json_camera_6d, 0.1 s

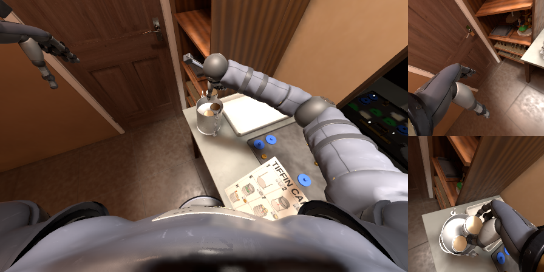R 39 -196 615, -15 45 88, 46 -76 46, 34, tips 15 13 124, 15 78 125, 6 45 63, -10 43 56, -22 41 51. L -403 -188 392, 0 51 86, 1 86 -51, 96, tips 15 12 123, 21 -106 124, 4 -106 125, -13 -107 122, -28 -104 102. Base. Camera 1485, 0 -51 -86
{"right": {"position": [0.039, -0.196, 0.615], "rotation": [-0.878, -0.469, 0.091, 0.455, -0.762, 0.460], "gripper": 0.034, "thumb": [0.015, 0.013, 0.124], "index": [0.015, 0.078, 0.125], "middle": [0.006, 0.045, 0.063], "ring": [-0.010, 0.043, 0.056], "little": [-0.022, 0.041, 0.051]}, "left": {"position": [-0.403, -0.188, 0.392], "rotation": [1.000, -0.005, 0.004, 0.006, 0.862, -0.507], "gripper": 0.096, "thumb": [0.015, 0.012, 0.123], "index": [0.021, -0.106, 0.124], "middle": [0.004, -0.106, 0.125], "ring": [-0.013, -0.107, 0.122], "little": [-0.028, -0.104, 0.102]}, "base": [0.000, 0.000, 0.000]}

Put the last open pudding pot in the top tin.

{"right": {"position": [0.007, -0.197, 0.644], "rotation": [-0.831, -0.541, 0.128, 0.538, -0.725, 0.430], "gripper": 0.019, "thumb": [0.016, 0.025, 0.123], "index": [0.016, 0.065, 0.123], "middle": [0.006, 0.045, 0.062], "ring": [-0.010, 0.043, 0.056], "little": [-0.021, 0.041, 0.051]}, "left": {"position": [-0.403, -0.188, 0.392], "rotation": [1.000, -0.005, 0.003, 0.006, 0.862, -0.506], "gripper": 0.096, "thumb": [0.015, 0.012, 0.123], "index": [0.021, -0.106, 0.124], "middle": [0.004, -0.106, 0.125], "ring": [-0.013, -0.107, 0.122], "little": [-0.028, -0.104, 0.102]}, "base": [0.000, 0.000, 0.000]}
